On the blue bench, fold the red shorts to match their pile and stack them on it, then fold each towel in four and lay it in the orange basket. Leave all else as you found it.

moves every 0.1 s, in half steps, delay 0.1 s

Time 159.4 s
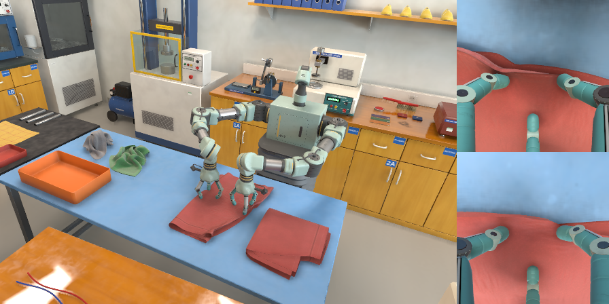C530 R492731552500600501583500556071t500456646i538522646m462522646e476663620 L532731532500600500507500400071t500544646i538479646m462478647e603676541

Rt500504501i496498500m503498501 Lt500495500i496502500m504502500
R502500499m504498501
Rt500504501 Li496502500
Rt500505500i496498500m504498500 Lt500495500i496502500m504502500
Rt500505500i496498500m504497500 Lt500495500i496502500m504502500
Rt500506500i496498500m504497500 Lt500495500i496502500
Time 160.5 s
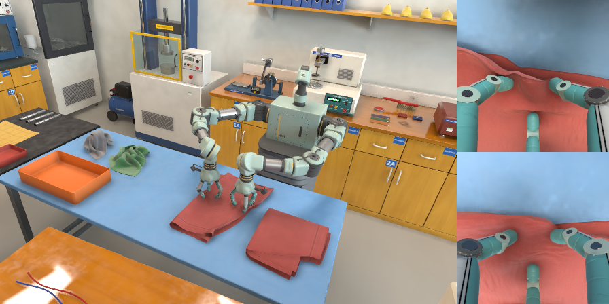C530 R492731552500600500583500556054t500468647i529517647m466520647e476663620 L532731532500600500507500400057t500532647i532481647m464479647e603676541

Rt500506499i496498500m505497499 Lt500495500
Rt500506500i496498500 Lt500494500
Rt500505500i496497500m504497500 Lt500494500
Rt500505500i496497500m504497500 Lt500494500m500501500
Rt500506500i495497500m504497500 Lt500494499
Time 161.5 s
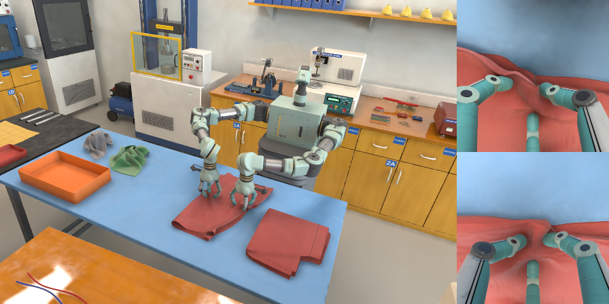C530 R492731552500600500583500556032t500483648i520512647m472516647e476663620 L532731532500600500507500400049t500518647i533481646m464479647e603676541

R503502503500500500500t500507499i494496499m505497499 Lt500495500
R503502503t500507499m504497500 Lt500495500
Rt500502499i495496499m504497500 Lt500495500
Ri495496499m505497500 Lt500494499
Ri495496499m506497499 Lt500494499
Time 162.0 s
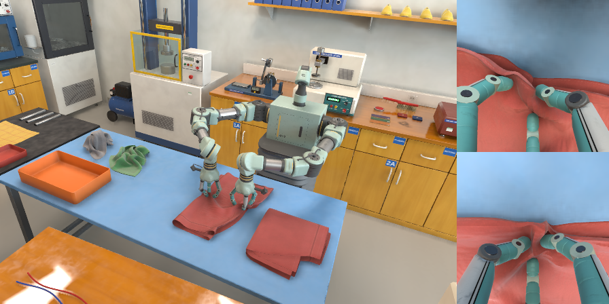C530 R492731552500600500583500556023t500488647i516510647m476514647e476663620 L532731532500600500507500400045t500511647i533481646m463479647e603676541

Ri494496499m506497499 Lt500494499
Ri498498499m506497499 Lt500495500
Rt500506497i491494495m509495496 Lt500495500m500501500
Rt500519489i476486484m525486486 Lt500495500
Rt500529481i465479470m536479473 Lt500498499i499501500m502501500
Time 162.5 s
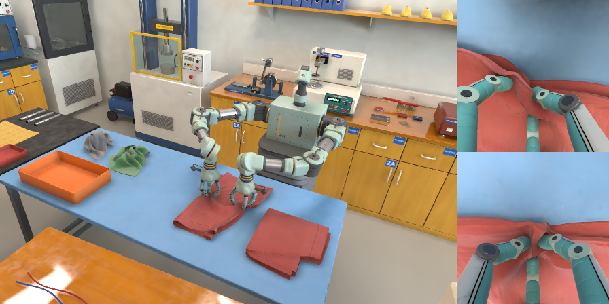C530 R492731552500600500583500556018t500488646i513508647m479512647e476663620 L532731532500600500507500400041t500505647i533481646m462478647e603676541

Rt500530478i465478466m536479470 Lt500487492i483510495m519511495
Ri471478471m529482476 Lt500477483i468519485m535521486
Ri472479471 Lt500472477i461523476m544526476
Lt500477482m534520480
L508500498t500481485i471518480
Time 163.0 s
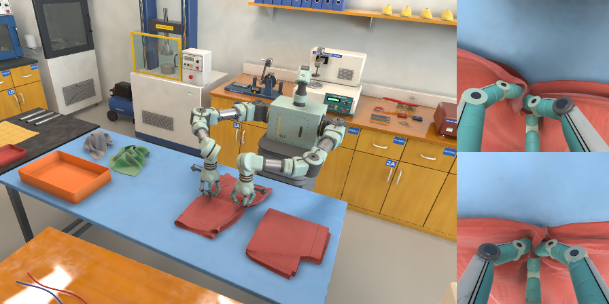C530 R493731552500600500582500557005t500491645i504508643m489508642e476663620 L532731533499600500507500400020t500490638i518488642m482487641e602676541

Lt500483486i471518480
Li470518480m526519482
R497498503 L508498498i470518479
R501490502501502502500 L504490499m527519481
R502478499 L501480502i470518478
R504466499 L499468503497502499500
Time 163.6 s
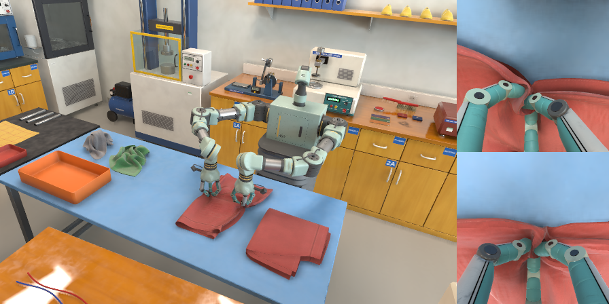C530 R493731552500600500582500557005t500491645i504508643m489508642e476663620 L531731533499600500507501400019t500489640i517490643m483487642e602676541

R504456499 L499460503
R504450501 L501452502t500483484
R504446501500502500500 L501448502
R504446501 L503446501
R504446499 L503446501
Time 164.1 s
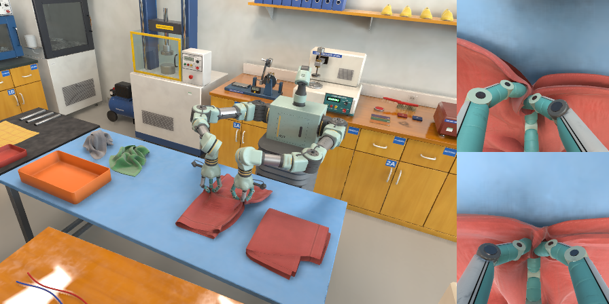C530 R494724552500600500583500556005t500491645i504508643m490508642e477658620 L530724533500600499506499400017t500489640i517492643m484488642e601671542

R502446499 L503446501
R503448501 L503448501
R503452501 L503452501
R503460503 L503458503
R503472501
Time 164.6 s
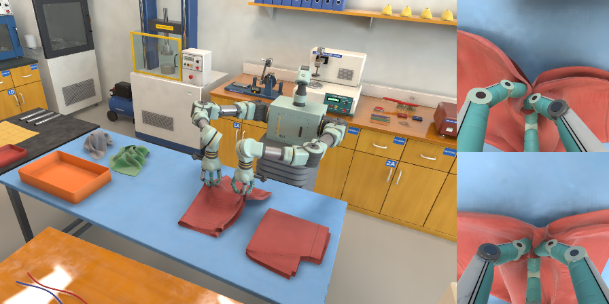C530 R494715551500600500583500555005t500491645i504508643m490508642e478653620 L530715533500600499506499400018t500489640i517492643m484488642e600664542

hold
R503492501
hold
L504496501m527518480
hold
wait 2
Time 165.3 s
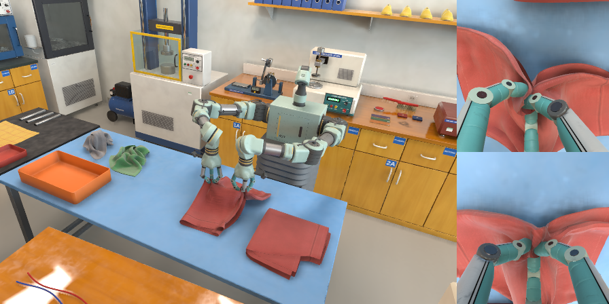C530 R494712551500600500583500555005t500491645i504508643m490508642e478651620 L530712533500600499506499400017t500488640i516494642m484488642e600662542

R503496501
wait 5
R502482499 L503482501
R502466499 L502466499
R501452497 L501452497
R504446499 L504446499
R504442499499500503500 L504444499502498499500
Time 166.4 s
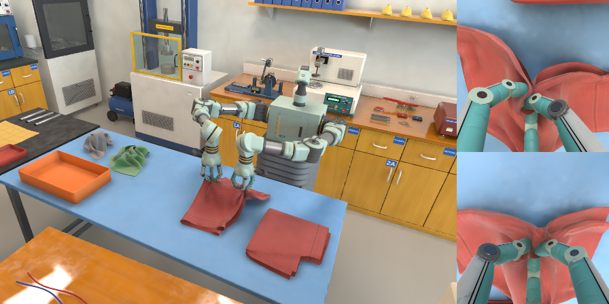C530 R494708551500600500583500555005t500491645i504508643m490508642e478649620 L530708533500600499506499400017t500488640i516494642m484488642e600659543

R506440498 L504442499
R504440501 L504440499
R504440501 L504440501
R505438503 L506438500
R505436503 L507436502
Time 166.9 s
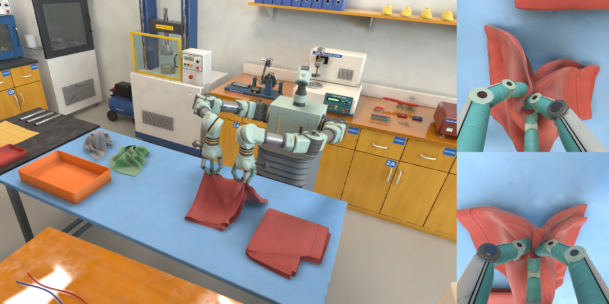C530 R494698551499600500583501555005t500491645i504507643m490508642e480642620 L530698533500600500507500400017t500489640i516494642m484488642e598652545

R508432504 L508434504
R508432504 L508432506
R509434508 L509434510
R509440510 L510438511
R511454515 L513454515
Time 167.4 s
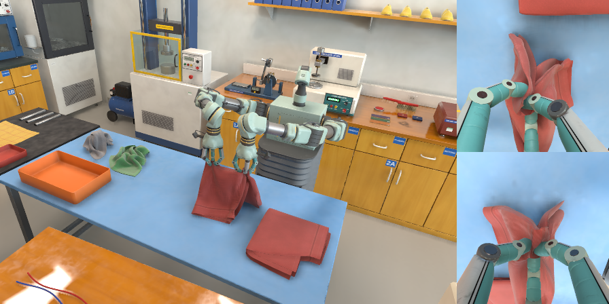C530 R494686551499600500583501555005t500491645i504507643m490508642e483635620 L531686533500600500507500400017t500488640i516494642m484488642e598643548

R514470518 L514470518
R518490530498500501500 L519490527498500501500
R524504541496500501500 L526506540497500503500e528522470
R530518553 L533520555
R536528564496500501500 L538528565497500503500
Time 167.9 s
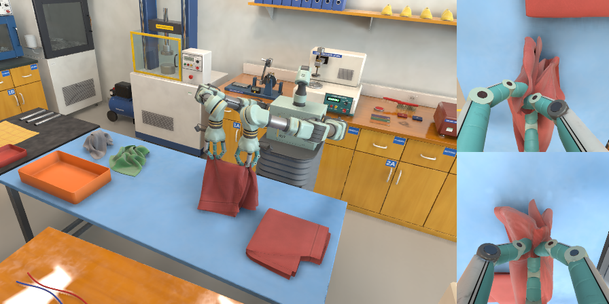C530 R497681555499600499583501555005t500491645i504507643m490508642e482632624 L533681537500600500507500400016t500489640i516494642m484488642e601640547

R539534569496500501500 L539534569496500501500
R540538571496500501500 L540538571496500501500
R539542569496500501500 L539542569496500501500
R537546568496500501500 L539546567496500501500
R536550564497500503500 L538550565497500503500
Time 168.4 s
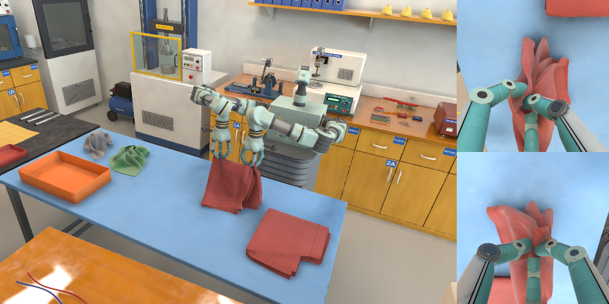C530 R503688567498600496583504555005t500491645i504507643m490508642e476637633 L539688549499600497507497400017t500488640i516494642m484488642e607648540

R536556564497500503500 L538554565497502503500
R535558562497500503500 L536558564497502503500
R534560560496500501500 L534558560496500501500
R533558556496500501500 L531558557496500501500
R530558553496500501500 L530558553496500501500
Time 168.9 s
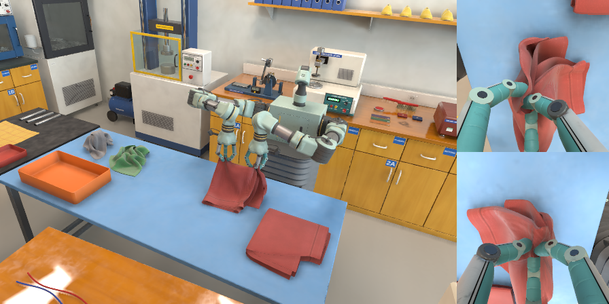C530 R510699579496600493583507555005t500491645i504507643m490508642e471644640 L546698561497600494507494400016t500489640i516494642m484488642e610657537

R528556548496500501500 L528556548
R527554544 L528554546498500501500
R526552540498500501500 L526554542498500501500e499538498
R523552539498500501500 L523552539
R520550536 L522550535498500501500
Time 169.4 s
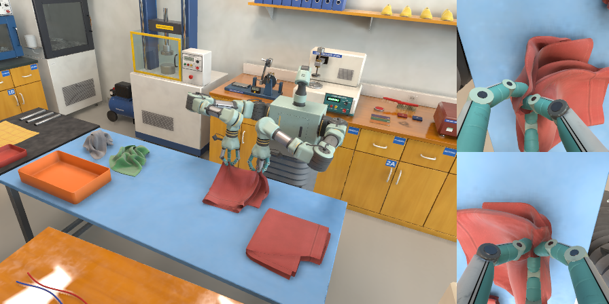C530 R515710588495599491583509555005t500491645i504507643m490508642e468652643 L551710571496600492507492401017t500488640i516494642m484488642e609667536

R519548534498500501500 L519548534
R518546530498500501500 L519546532498500501500
R518546528498500501500 L518544528
R516544524 L516544524499500503500
R514540523498500501500 L515538520499500503500e501520502
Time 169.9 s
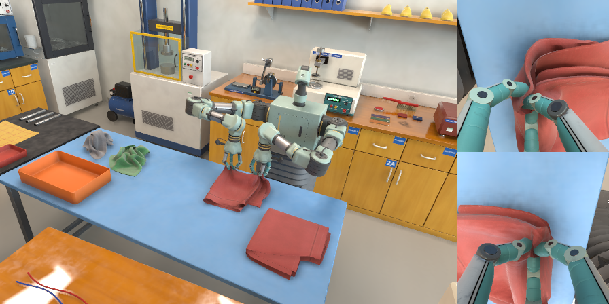C530 R518720594495599490583510555005t500491645i504507643m490508642e467658644 L554720577496599490507491401016t500488640i516495642m484488642e608673537

R511526515 L511528515e504510499
R508514510
hold
hold
hold
